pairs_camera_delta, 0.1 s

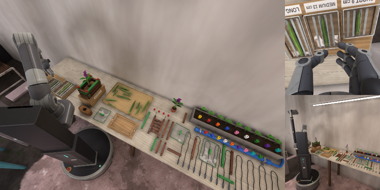R -954 -219 1331, -7 58 81, -81 -51 29, 27, tips 0 -26 176, 30 24 178, 0 24 178, -30 24 178. Base. Camera 1139, 6 -58 -81

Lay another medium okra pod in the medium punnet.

position x=+63 y=-10 z=-7 rotation rx=-0.3 ry=+2.9 rz=+4.0 grip=+1 thumb thumb_x=+0 thumb_y=+0 thumb_z=+0 index index_x=+0 index_y=+0 index_z=+0 middle middle_x=+0 middle_y=+0 middle_z=+0 ring ring_x=+0 ring_y=+0 ring_z=+0 | base forward=+0 left=+0 turn_left=+0.0
